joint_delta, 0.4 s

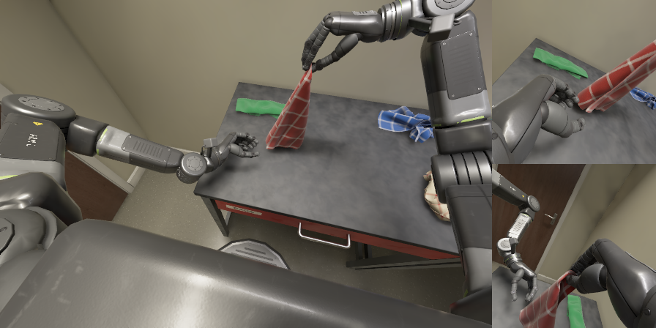R joints 69 22 -35 76 109 -82 -36, 498 -25 1165, -15 51 -85, 9 86 50, 0, tips 14 38 125, 17 50 125, 4 50 127, -13 47 122, -28 49 109. L joints 73 52 -120 121 142 45 9, 426 75 912, 27 -87 -40, -95 -30 1, 30, tips 15 -24 125, 21 -69 125, 4 -69 126, -13 -69 122, -28 -72 109. Torso joints 333. Base. Head 14 58. Camera 67 17 1409, 50 13 -86, 24 -97 0

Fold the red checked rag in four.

Rt504523491i502487495m501491495r500501500l500501500 L482436514496551578468499t500500500i500500500m500501500r500500500l500500500 B500500500
